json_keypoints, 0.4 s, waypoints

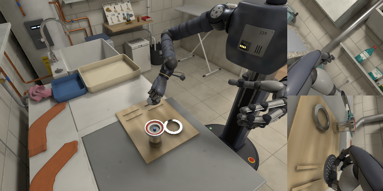R 528 -227 76, 47 -35 -81, 61 79 1, 6, tips 18 31 107, 19 60 108, 7 44 68, -10 40 60, -21 40 54. L 571 211 418, 72 -70 -2, -70 -72 -4, 96, tips 15 12 123, 21 -106 124, 4 -106 125, -13 -107 122, -28 -104 102. Base. Camera 904 351 684, -38 -67 -64, -84 54 -8
{"right": {"points": [472.2, -184.5, 173.4, 520.5, -237.0, 76.0, 536.3, -216.4, 76.2], "thumb": [18.1, 31.3, 106.5], "index": [18.8, 60.4, 108.3], "middle": [6.6, 44.0, 68.3], "ring": [-9.6, 39.9, 60.3], "little": [-21.1, 40.2, 54.5]}, "left": {"points": [484.6, 294.8, 419.7, 530.2, 169.7, 415.3, 611.0, 252.7, 420.4], "thumb": [15.0, 12.0, 123.1], "index": [21.1, -105.7, 124.2], "middle": [3.9, -106.2, 125.3], "ring": [-12.6, -106.9, 121.5], "little": [-28.2, -104.4, 102.2]}, "base": [0.0, 0.0, 0.000]}

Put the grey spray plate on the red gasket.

{"right": {"points": [508.4, -132.2, 238.9, 558.5, -182.2, 141.5, 570.6, -166.2, 141.6], "thumb": [18.1, 37.5, 103.2], "index": [20.1, 51.0, 103.7], "middle": [6.6, 44.0, 64.9], "ring": [-9.6, 40.9, 56.8], "little": [-21.2, 41.1, 52.1]}, "left": {"points": [485.3, 295.2, 419.7, 530.9, 170.0, 415.3, 611.7, 253.0, 420.3]}, "base": [-0.1, 0.0, 0.000]}
